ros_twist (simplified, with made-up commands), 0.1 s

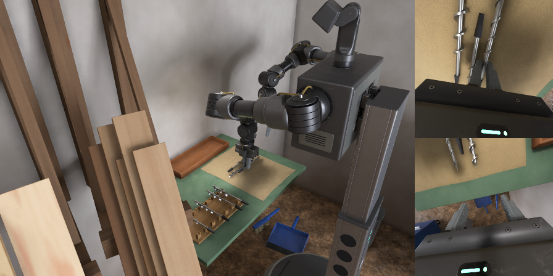R 471 -214 110, 1 20 -98, 100 -6 0, 70. L 426 -2 29, 0 0 -100, -100 8 0, 11. Base. Camera -264 1115 963, 55 -66 -51, -78 -62 -5

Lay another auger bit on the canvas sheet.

right_twist: {linear: {x: 0.000, y: 0.000, z: 0.000}, angular: {x: 0.00, y: 0.00, z: 0.00}}
right_gripper: {position: 0.070}
left_twist: {linear: {x: -0.007, y: -0.001, z: -0.020}, angular: {x: 0.00, y: 0.00, z: 0.00}}
left_gripper: {position: 0.000}
cmd_vel: {linear: {x: 0.000, y: 0.000}, angular: {z: 0.00}}
